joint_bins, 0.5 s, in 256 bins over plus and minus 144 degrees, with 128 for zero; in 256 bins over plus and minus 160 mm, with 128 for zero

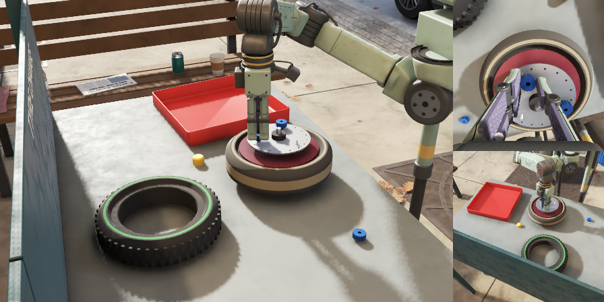R joints 57 109 -67 103 -66 106 -105, 665 -8 1014, 0 0 -100, -37 -93 0, 23. Torso joints 599. Camera 1036 962 1547, -25 -83 -49, -95 31 -4

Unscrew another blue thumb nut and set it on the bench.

127 126 129 128 127 130 83 33 129
